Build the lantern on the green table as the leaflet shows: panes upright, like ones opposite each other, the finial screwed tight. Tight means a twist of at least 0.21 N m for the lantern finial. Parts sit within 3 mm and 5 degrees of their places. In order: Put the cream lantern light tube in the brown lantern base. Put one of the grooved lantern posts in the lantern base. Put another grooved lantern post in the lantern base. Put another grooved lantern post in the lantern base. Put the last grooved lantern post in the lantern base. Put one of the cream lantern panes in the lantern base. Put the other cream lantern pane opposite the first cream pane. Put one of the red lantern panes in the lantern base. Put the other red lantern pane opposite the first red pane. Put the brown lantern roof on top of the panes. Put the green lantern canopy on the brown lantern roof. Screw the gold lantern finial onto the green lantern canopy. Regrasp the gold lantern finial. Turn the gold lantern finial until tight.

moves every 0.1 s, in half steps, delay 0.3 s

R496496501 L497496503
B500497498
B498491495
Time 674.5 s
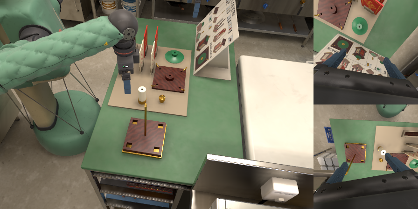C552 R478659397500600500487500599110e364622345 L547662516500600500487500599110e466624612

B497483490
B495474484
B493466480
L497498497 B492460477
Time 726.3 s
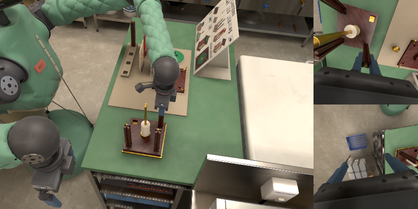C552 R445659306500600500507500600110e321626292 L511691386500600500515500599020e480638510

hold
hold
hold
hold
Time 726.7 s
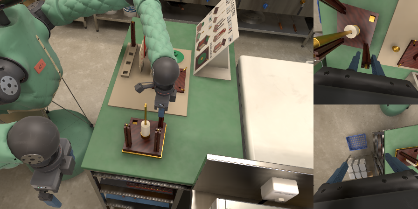C552 R445659306500600500507500600110e321626292 L511692386501600501515499599040e480638510

hold
hold
L497482503
L497466503
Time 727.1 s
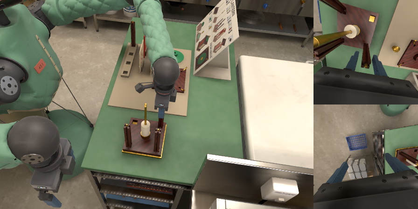C552 R445659306500600500507500600110e321626292 L511692386500600500515499599041e480638510

L497438503
L496420507e485474484
L489422533e486470510
L481438562500500500510e494474542
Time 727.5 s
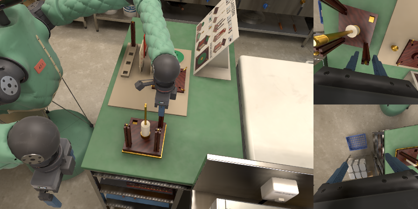C552 R445659306500600500507500600110e321626292 L511687386500600500515499599041e479637510

L477462589e501484573
L473484602e503492587
L470494609e502500598
L469494610e500504598
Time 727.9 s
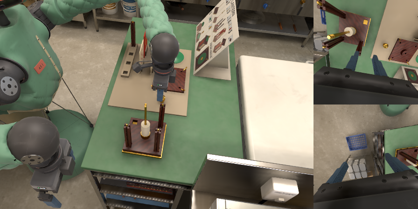C552 R445659306500600500507500600110e321626292 L508673395501600500515499599046e476630516

L465494613501500502500e495504600
L467496612e490504599
L469496612e487508596
L468494614e483510597
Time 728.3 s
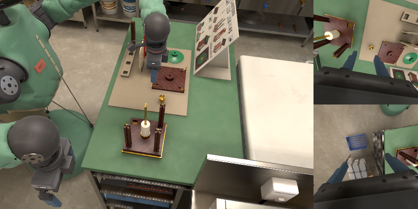C552 R445659306500600500507500600110e321626292 L502672421501600500515500599051e475627545

L468496614e478512601
L468496614e475512597
L467496612501498502500e471514597
L467496612e466518596
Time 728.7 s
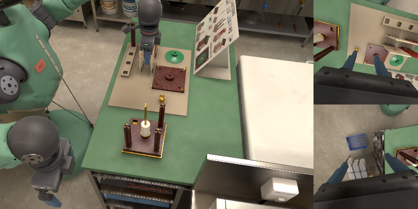C552 R445659306500600500507500600110e321626292 L496671441501600500515500599051e472627562

L467496612e462520595
L469496612e459522592
L470494614e454524591
L468494614e451528592
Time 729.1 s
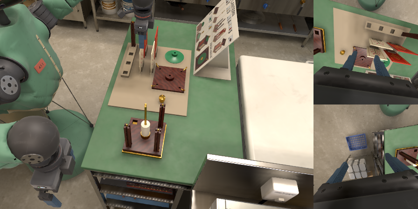C552 R445659306500600500507500600110e321627292 L489671465500600500514500599051e464630585

L469494610e448528589
L469496612e443530586
L470496607e441532581
L470498601
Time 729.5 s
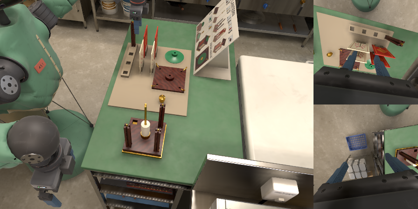C552 R445659306500600500507500600110e321627292 L483670488500600500514500599051e453634607

L476510585
L482526564
L490532536
L496532514
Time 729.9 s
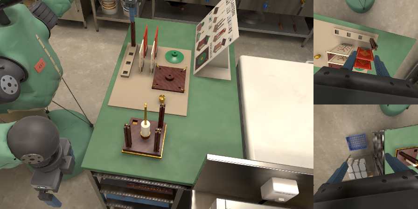C552 R445659306500600500507500600110e321627292 L477670510500600500514500599051e439641625

L499522502
L497510503
L497500503
hold
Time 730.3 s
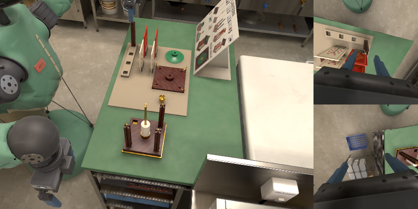C552 R445659306500600500507500600110e321627292 L476677516500600500514500599051e434647632

hold
hold
L499506502499498498500
L499516502
L499530502e502508501
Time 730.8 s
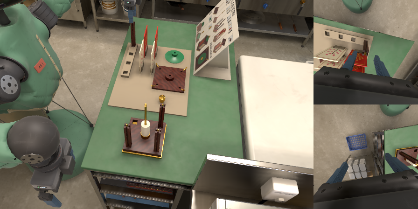C552 R445659306500600500507500600110e321627292 L476678517500600500514500599051e434648633

L499540502500498500482
L499546502
L499544502
L498534501
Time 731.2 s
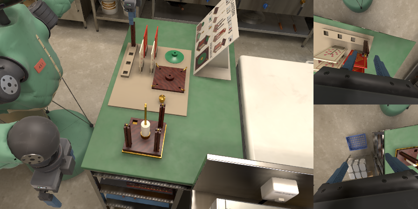C552 R445659306500600500507500600110e321627292 L476682516500600500513500599051e434649633

L496522501
L496510501
L499502502
L499498502
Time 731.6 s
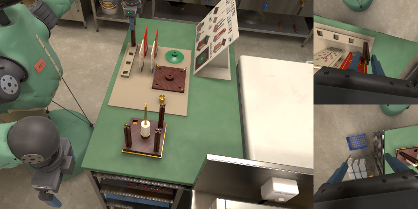C552 R445659306500600500507500600110e321627292 L476691516500600500513500599033e435653634

L499498502500500500467
hold
hold
hold
